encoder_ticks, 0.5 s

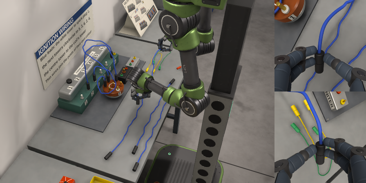R joints 47 -14 107 4 -111 -31, 327 -399 122, 48 5 -87, 83 -34 44, 10, tips 0 -14 144, 12 14 146, -12 13 146. L joints -21 -24 112 30 -94 37, 309 62 108, 37 -22 -90, -87 -41 -26, 10, tips 0 13 143, 12 -14 146, -12 -15 146. Torso joints 824. Base. Camera -192 1327 1420, 27 -68 -68, -93 -37 0
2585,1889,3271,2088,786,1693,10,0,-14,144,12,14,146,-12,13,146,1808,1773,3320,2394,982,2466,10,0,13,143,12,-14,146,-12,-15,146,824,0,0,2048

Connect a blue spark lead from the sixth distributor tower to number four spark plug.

2610,1888,3206,2347,792,1714,0,0,3,136,12,-2,139,-12,-5,138,1932,1677,3341,2551,1192,2279,0,0,-4,136,12,3,139,-12,2,139,824,0,0,2048
